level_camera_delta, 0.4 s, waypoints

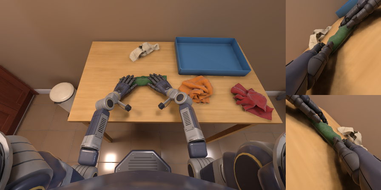R 88 696 435, -20 92 33, -49 -39 78, 29, tips 56 104 74, 26 142 98, 5 153 102, -17 145 97, -40 123 85. L -92 695 422, 16 93 34, -37 38 -85, 29, tips 55 -104 74, 28 -144 95, 4 -153 102, -18 -145 97, -40 -123 85. Base. Head 0 60. Camera 1522, 0 87 50, 100 0 0

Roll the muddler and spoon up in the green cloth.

R498503519499500499499t500500501i501497503m500499501l500500500 L499500520501500500501t500500500i499500502m500499500r500500501l500501501 B500500500
